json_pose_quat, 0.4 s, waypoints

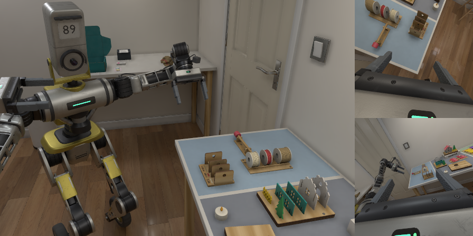R 386 -176 355, 40 92 -7, 89 -40 -20, 110. L 410 345 205, 56 -17 -81, -28 -96 0, 110. Base. Camera 1159 -334 626, -70 56 -45, 63 78 -1
{"right": {"position": [0.386, -0.176, 0.355], "rotation": [0.429, -0.648, -0.339, -0.530], "gripper": 0.110}, "left": {"position": [0.410, 0.345, 0.205], "rotation": [0.045, 0.942, -0.135, 0.304], "gripper": 0.110}, "base": [0.000, 0.000, 0.000]}

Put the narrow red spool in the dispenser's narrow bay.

{"right": {"position": [0.385, -0.176, 0.355]}, "base": [0.107, 0.000, 0.000]}
